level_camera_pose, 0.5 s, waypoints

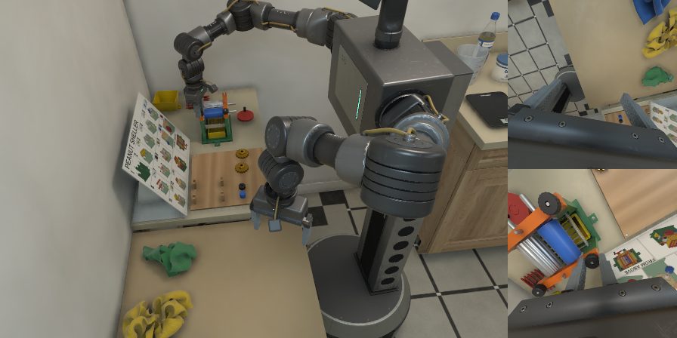R -268 916 1268, 0 100 1, -25 0 -97, 24. L 22 745 545, 0 100 0, -92 0 40, 110. Base. Camera 1059, -4 70 71, 100 6 0
R433729567500600501475500403024 L505686386500600500408500540110 B500500500

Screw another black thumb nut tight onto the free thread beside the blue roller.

R433729567500600500442500418000
